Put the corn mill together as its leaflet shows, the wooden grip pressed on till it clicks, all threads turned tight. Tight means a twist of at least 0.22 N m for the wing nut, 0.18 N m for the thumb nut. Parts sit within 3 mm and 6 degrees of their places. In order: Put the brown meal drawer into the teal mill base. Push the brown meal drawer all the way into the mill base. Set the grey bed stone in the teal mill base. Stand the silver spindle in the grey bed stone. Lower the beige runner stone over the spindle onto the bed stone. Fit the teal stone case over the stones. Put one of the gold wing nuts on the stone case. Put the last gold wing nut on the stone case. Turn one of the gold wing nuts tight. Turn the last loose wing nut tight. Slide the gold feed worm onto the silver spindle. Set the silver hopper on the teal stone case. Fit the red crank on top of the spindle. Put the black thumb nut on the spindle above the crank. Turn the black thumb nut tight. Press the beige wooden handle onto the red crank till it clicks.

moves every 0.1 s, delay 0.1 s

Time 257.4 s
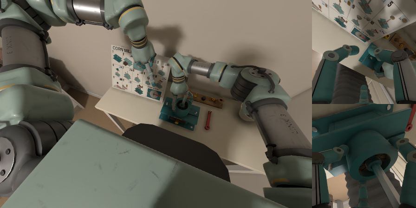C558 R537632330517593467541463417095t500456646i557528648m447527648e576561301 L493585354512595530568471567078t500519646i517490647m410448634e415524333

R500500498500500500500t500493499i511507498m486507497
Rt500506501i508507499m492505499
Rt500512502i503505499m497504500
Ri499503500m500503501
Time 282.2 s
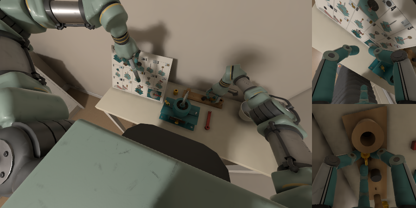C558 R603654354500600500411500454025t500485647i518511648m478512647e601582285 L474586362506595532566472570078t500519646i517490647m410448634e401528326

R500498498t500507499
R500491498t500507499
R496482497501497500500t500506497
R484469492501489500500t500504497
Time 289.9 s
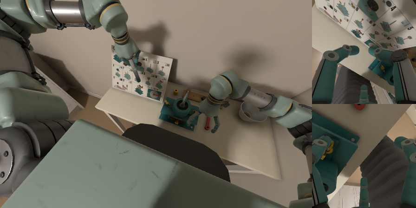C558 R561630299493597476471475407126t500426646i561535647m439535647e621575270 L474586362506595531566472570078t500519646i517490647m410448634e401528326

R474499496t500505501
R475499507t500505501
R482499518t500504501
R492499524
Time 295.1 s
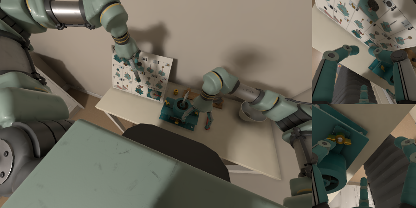C558 R556631306492596475472474408122t500433647i561535647m439535647e615576276 L474586362506595531566472570078t500519646i517490647m410448634e402528326

Rt500495499
hold
hold
R509499495
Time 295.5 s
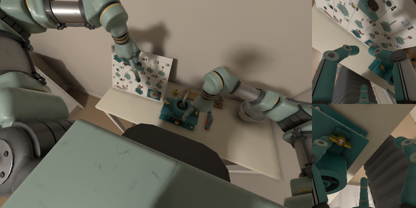C558 R556631306492597475471474408126t500428646i561535647m439535647e615575276 L474586362506595531566472570078t500519646i517490647m410448634e402528326

R517500491
R518500483t500500499
R514500479
R508500486t500502500
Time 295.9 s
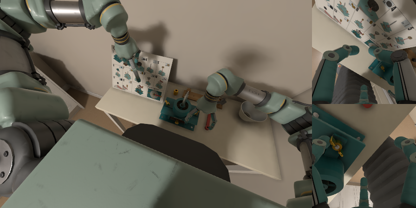C558 R560631303492597475472474407127t500425645i561535647m439535647e618575273 L474586362506595531566472570078t500519646i517490647m410448634e402527326

R504500497t500504501
R501500504t500507502
R500499505t500508503
R500499503t500507502
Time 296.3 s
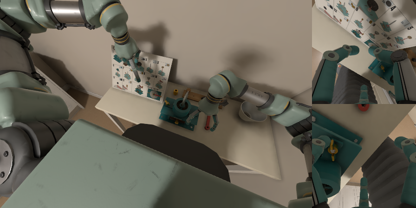C558 R561632303492597475471474408126t500427646i561535647m439535647e619575272 L474586362506595532566472570078t500519646i517490647m410448634e401528326

Rt500506502
Rt500505501
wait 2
R500499497
R499499495t500503500
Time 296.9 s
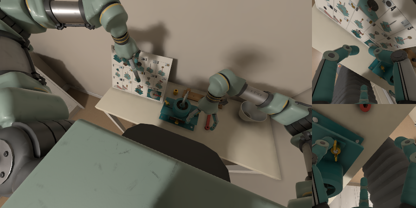C558 R561631304492597475471474408124t500430647i561535647m439535647e619575272 L473586362506595531566472570078t500519646i517490647m410448634e401528326

R499499493
R499500491t500503500
R499500490
R499499489
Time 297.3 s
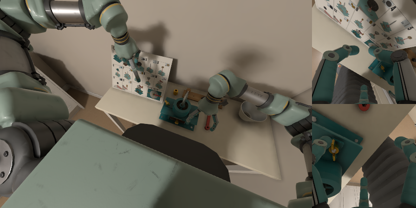C558 R561632302492597476471475408126t500426646i561535647m439535647e620575271 L473586361506595531566472570078t500519646i517490647m410448634e401528325

R499499488t500507502
R498499488t500509503
R498499488t500511503
R497500488t500514503
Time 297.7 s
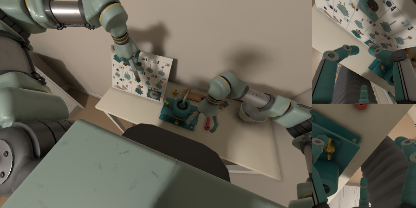C558 R561631300492597476471475408129t500422645i561535647m439535647e620575270 L473586361506595531566472570078t500519646i517490647m410448634e401527325

R497500487t500517503
R496500486t500519503
R495500485t500520504
R495500485t500523504
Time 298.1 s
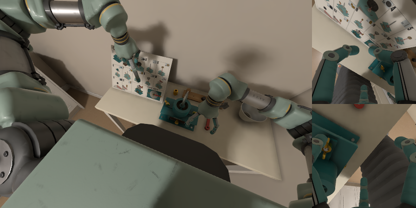C558 R560631298493597477471476408131t500420644i561535647m439535647e620576269 L473586361506595531566472570078t500519646i517490647m410448634e401527325

R495499484t500525504
R494499483t500528504
R494499483t500531504
Rt500534504
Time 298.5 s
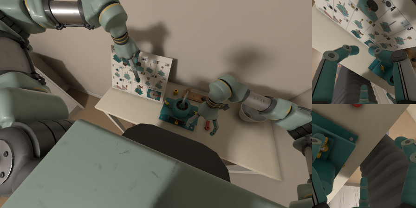C558 R559631297493597478470477408132t500417643i561535647m439535647e620576268 L473586361506595531566473570078t500519646i517490647m410448634e400527324

Rt500537504
Rt500539504
Rt500541504
Rt500543503
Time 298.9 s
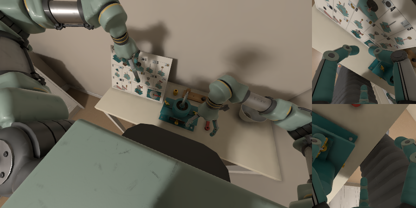C558 R559631296493597478469477408132t500418643i561535647m439535647e620576267 L473586360506595531566473570078t500519646i517490647m410448634e400527324

R496499488t500545503
R497499492t500547502
R499499498
R502499504497498501500t500545501
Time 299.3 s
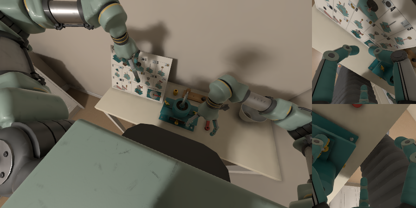C558 R559631297493597478469477408129t500422645i561535647m439535647e620576267 L473586360506595531566473570078t500519646i517490647m410448634e400527324

R504498508
R503491506t500538499
R501483502t500532498
R500475498t500527498
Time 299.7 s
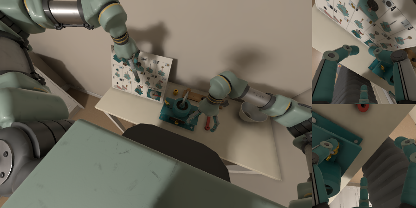C558 R561631302493597476470475408118t500439648i561535647m439535647e620575270 L473586361506595531566472570078t500519646i517490647m410448634e400527324

R497470498499500501500t500522499
R491464504500504500500t500513499e494485512
R486457518501510500500t500478502
R478449530501517499500t500470501
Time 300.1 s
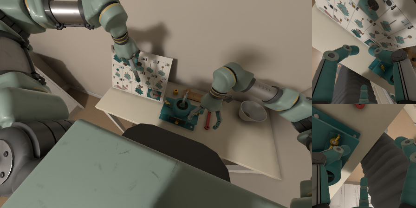C558 R560619305492597477467475409106t500457648i561535647m439535647e619569275 L473586362506595532566472570078t500519646i517490647m410448634e401528326

R472443538501522499500t500474499
R467440542502525499500t500486498
R464438542502526499500
R461441542502527500500
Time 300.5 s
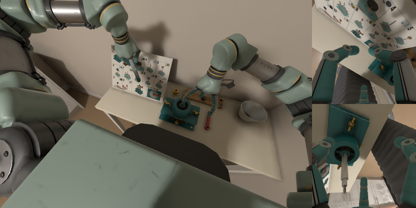C558 R551604316488597480447476418124t500431647i561535647m439535647e613562282 L474586362506595531566473570078t500519646i517490647m410448634e401527326

R457449540501527500500
R451481531501528501500e454501528
R446515521500528501500e455528522
R444543511500527501500e458552514
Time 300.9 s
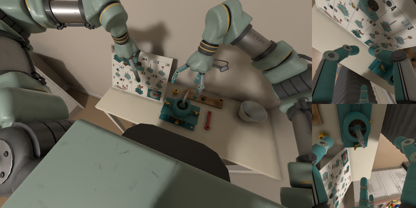C558 R534592329482597486423477441124t500429647i561535647m439535647e596556294 L474586362506595532566472570078t500519646i517490647m410448634e402527326

R444555505500527502500
R445560502500527502500
R447560500500526502500e464553499
R458555499500521502500e472541497
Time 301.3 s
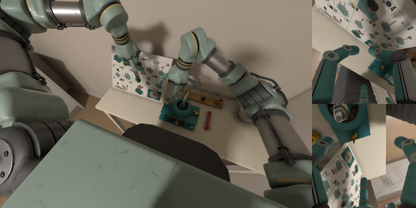C558 R518609331478597491410476463124t500429647i561535647m439535647e586571296 L474586361506595531566472570078t500519646i517490647m410448634e402528326

R470546499500514502500e482527497
R484530499500508501500
hold
hold
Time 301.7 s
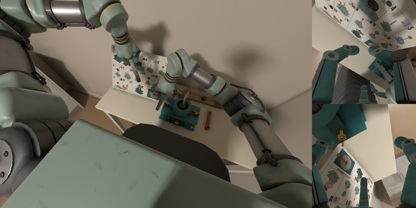C558 R509623332475597494406474478124t500429647i561535647m439535647e579581295 L474586361506595531566472570078t500519646i517490647m410448634e402527326

R501500498
hold
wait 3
R501498499
hold
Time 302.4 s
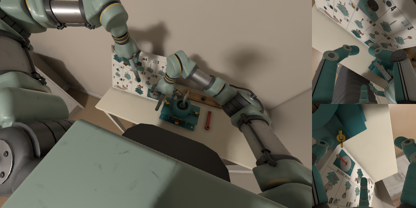C558 R508623332475597494406474479124t500429647i561535647m439535647e579582295 L474586361506595531566472570078t500519646i517490647m410448634e402527326

hold
R501506498
R501513498
R502518496
R501517493
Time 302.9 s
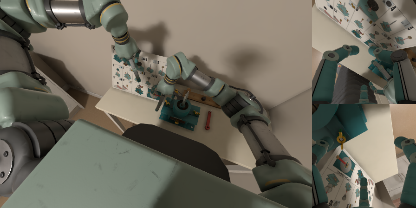C558 R509626332475597494406474479124t500429647i561535647m439535647e579583294 L474586361506595531566472570078t500519646i517490647m410448634e402527326

R499511486
R494505480
R487501479e497504499
R480500483e491498503
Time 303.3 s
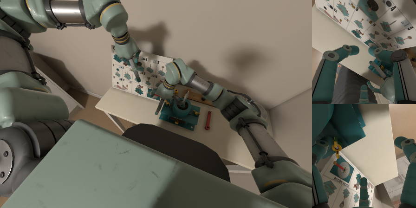C558 R507630327475597495406474479126t500428646i561535647m439535647e579587292 L474586361506595531566472570078t500519646i517490647m410448634e402527326

R475499493t500502500e483495507
R475498504e478494508
R481499514t500505501e477493509
R489499522500500501500t500506501
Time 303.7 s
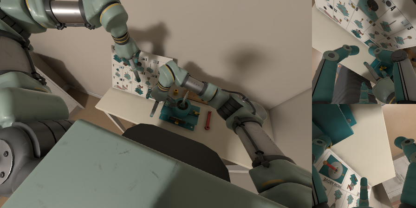C558 R500630326475597494406475479127t500426646i561535647m439535647e575586294 L474586362506595532566472570078t500519646i517490647m410448634e402527326

R501499525
R512498523t500503501
R522499515
R527499505
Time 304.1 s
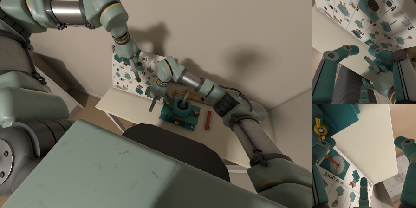C558 R501630334475597494406474479122t500434647i561535647m439535647e572584296 L474586362506595532566472570078t500519646i517490647m410448634e402527326

R526499492t500496500
R521499482t500495499
R511499474t500494499
R500500471t500494499
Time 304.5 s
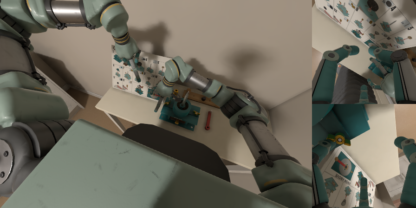C558 R508630332474596495406474479122t500433648i561535647m439535647e578584294 L474586361506595531566472570078t500519646i517490647m410448634e402527326

R488499474t500496499
R480499482t500498499
R475499494t500501500
R475499505t500503500
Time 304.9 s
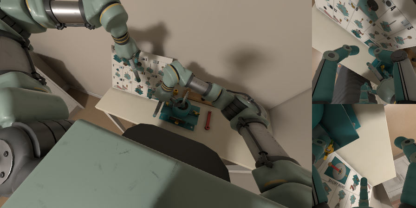C558 R504630326475597494406474479128t500424645i561535647m439535647e579586293 L474586361506595532566472570078t500519646i517490647m410448634e401527326

R481499515t500506501
R490498523t500507501
R502498527t500507501
R512498524
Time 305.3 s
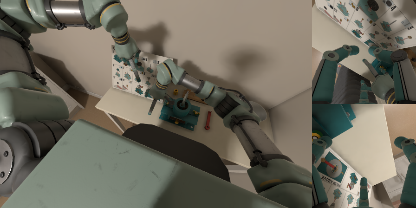C558 R499630331475597494406474479124t500431646i561535647m439535647e572584296 L474586362506595532566472570078t500519646i517490647m410448634e402527326

R522499515
R527499504
R526499491t500496500
R521499481t500495500
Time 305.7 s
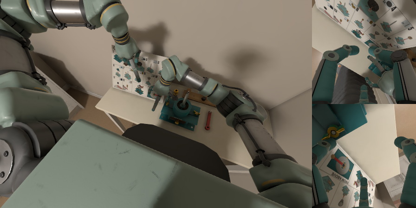C558 R505630335474597494406474479121t500435647i561535647m439535647e575583296 L474586362506595531566472570078t500519646i517490647m410448634e402527326

R511500474t500494500
R500500472t500494500
R487499475
R479499483t500499500
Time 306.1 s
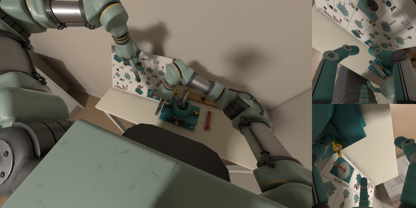C558 R508631328474597495406474478126t500427647i561535647m439535647e581585293 L474586361506595531566472570078t500519646i517490647m410448634e402527326

R474498495e477504505
R475499506t500504500
R482499516t500506501
R490499523t500507501
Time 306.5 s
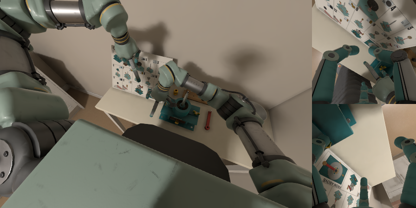C558 R500631327475597494406474479128t500424646i561535647m439535647e576586294 L474586362506595532566472570078t500519646i517490647m410448634e402527326

R503498525t500506501
R513498523t500504500
R523499514
R528499503t500498500
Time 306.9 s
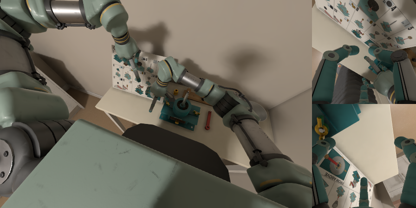C558 R501631334475597494406474479121t500434647i561535647m439535647e572584296 L474586362506595531566472570078t500519646i517490647m410448634e402527326

R526499490
R520499481t500494500
R509500474t500494499
R498500472t500494499
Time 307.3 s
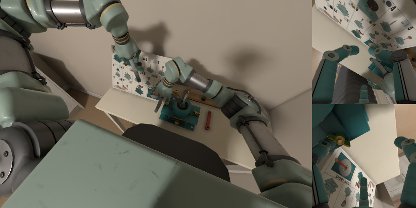C558 R508631331474596495406474478123t500431647i561535647m439535647e580584293 L474586361506595531566472570078t500519646i517490647m410448634e402527326

R487499475t500496499
R478499483
R475499495
R475499506t500504501
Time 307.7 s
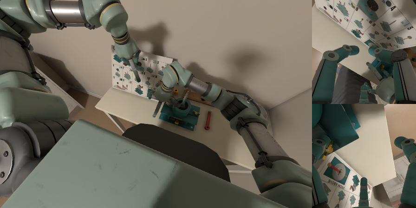C558 R503631325475597494406474479128t500423645i561535647m439535647e577586294 L474586361506595532566472570078t500519646i517490647m410448634e402527326

R482499517t500506501
R491498524t500507501
R504498526t500506501
R514498523t500504501
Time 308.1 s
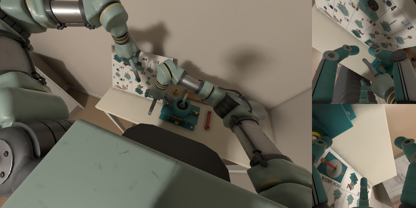C558 R499631331475597494406474480124t500430646i561535647m439535647e572585296 L474586362506595532566472570078t500519646i517490647m410448634e402527326

R523499513t500501500
R527499503
R525499490t500496500
R521499482t500494500
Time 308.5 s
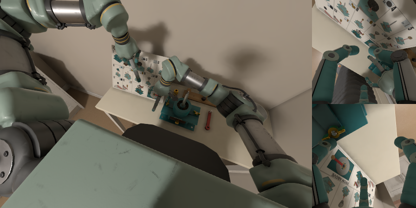C558 R506631334474597494406474479121t500435647i561535647m439535647e577583295 L474586361506595531566472570078t500519646i517490647m410448634e402527326

R513499482t500493499
R507500487
Rt500496499
Rt500498499
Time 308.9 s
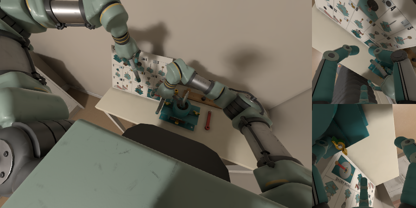C558 R509631330474597494406474478125t500428646i561535647m439535647e581584293 L474586361506595532566472570078t500519646i517490647m410448634e402527326

hold
Rt500501500
R498498494
R495498486t500502501e497507498
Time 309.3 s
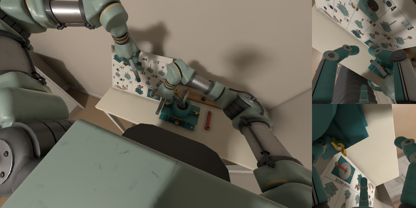C558 R509631330475597494406474479126t500427646i561535647m439535647e581585293 L474586361506595531566472570078t500519646i517490647m410448634e402527326

R488498482t500503501
R481499484t500504501
R483499490
R494500495t500505501
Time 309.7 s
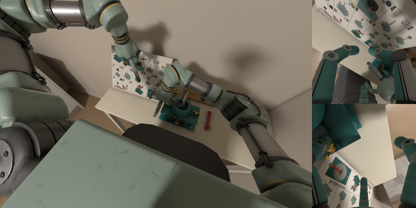C558 R504631326475597495406474479128t500424645i561535647m439535647e578587293 L474586361506595531566472570078t500519646i517490647m410448634e402527326

R503499497t500508502
R507499497t500510502
R506499497t500509502
Rt500508501
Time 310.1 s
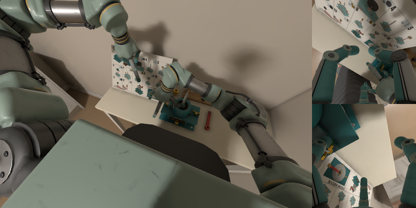C558 R505631325475597494406474479125t500428646i561535647m439535647e579587293 L474586361506595531566472570078t500519646i517490647m410448634e402527326

hold
hold
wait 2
R498499499t500504501
R497499499
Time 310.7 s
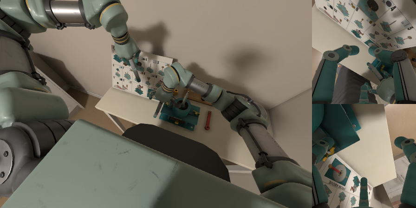C558 R506631325475597494406474479124t500431647i561535647m439535647e580587292 L474586361506595531566472570078t500519646i517490647m410448634e402527326

R495498499
R493498499t500504501
R492499500
R491499500
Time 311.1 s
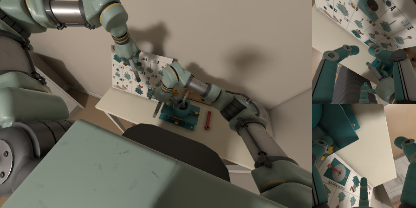C558 R505631326475597494406474479126t500428646i561535647m439535647e579587293 L474586362506595532566472570078t500519646i517490647m410448634e401527326

R491499501
R490499502t500509502
R490499503
R490498503t500512502
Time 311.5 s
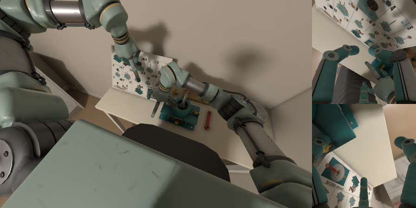C558 R502631326476597494405475481128t500424646i561535647m439535647e576586294 L473586362506595532566472570078t500519646i517490647m410448634e401528326

R489498504t500514502
R489499505t500516503
R488498505t500518503
R487498506t500520503
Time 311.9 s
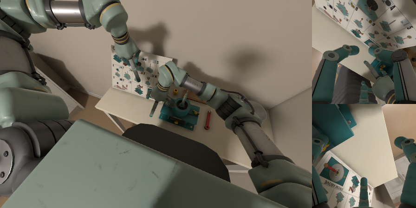C558 R501632327476597493405475482130t500422645i561535647m439535647e574586295 L473586362506595532566472570078t500519646i517490647m410448634e401528326

R486498506t500522504
R486498506t500524504
R487498506t500526504
Rt500529504
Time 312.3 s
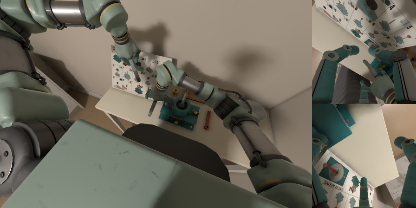C558 R499632328476597493404476484131t500420644i561535647m439535647e571586296 L473586362506595532566472570078t500519646i517490647m410448634e400528327

Rt500531504
Rt500533504
Rt500535504
Rt500536503
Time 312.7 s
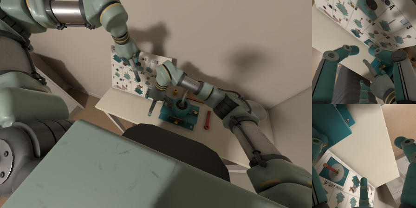C558 R499632328477597493404476485130t500421644i561535647m439535647e571586296 L473586362506595532566472570078t500519646i517490647m410448634e400528327

Rt500537503
Rt500539503
Rt500539502
Rt500540502
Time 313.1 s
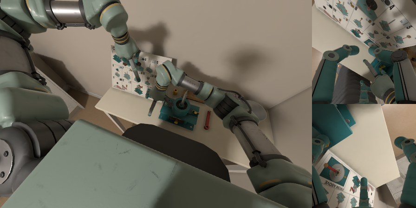C558 R499632328477597493404476485129t500423645i561535647m439535647e571586296 L473586362506595532566472570078t500519646i517490647m410448634e400528327

Rt500541501
Rt500541501
R488497503
R493497499
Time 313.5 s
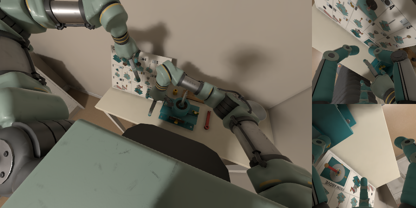C558 R499632328477597493404476485128t500425645i561535647m439535647e570586296 L473586362506595532566472570078t500519646i517490647m410448634e400528327

R499497496t500540500
R502497492
R502497489
R499497491t500530499
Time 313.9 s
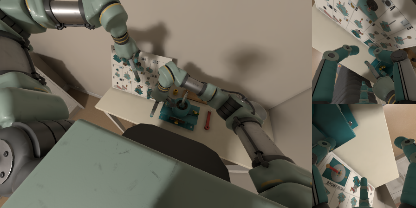C558 R502632326476597494405475482117t500441647i561535647m439535647e574586294 L473586362506595531566473570078t500519646i517490647m410448634e400528326

Rt500494501
Rt500472502
R505499498t500470501
Rt500480499
